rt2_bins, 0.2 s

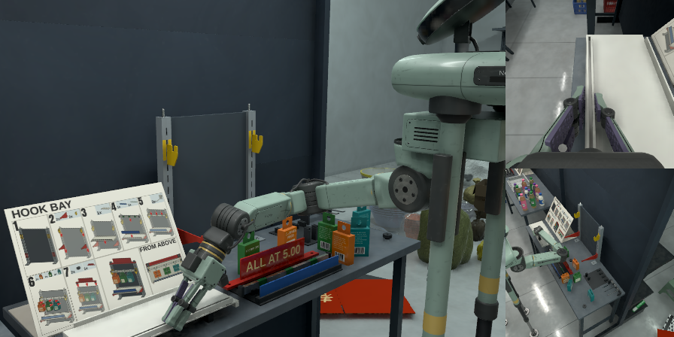R 515 499 50, 0 67 -74, 100 -1 -1, 15. Base. Camera -328 1067 575, 71 -68 -19, -69 -72 0

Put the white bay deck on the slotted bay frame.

0 128 128 140 128 128 128 255 128 128 128
